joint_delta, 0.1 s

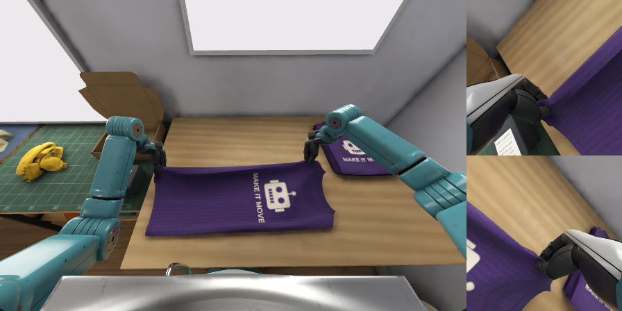R joints 56 44 -53 81 57 -83 27, 512 -312 86, -47 -1 -88, 88 1 -47, 0, tips 16 42 122, 20 58 125, 4 56 125. L joints 32 17 -6 94 20 -108 8, 471 286 83, -47 -1 -88, -88 0 47, 0, tips 15 -43 123, 21 -56 126, 4 -53 124. Torso joints 315. Base. Head 0 52. Camera 141 0 604, 62 0 -79, 0 -100 0

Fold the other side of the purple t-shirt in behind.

R518465492427504496467500t504533481i500474487m500488494 L528494485438493510493500t505466480i499527486m501511494 B500500500
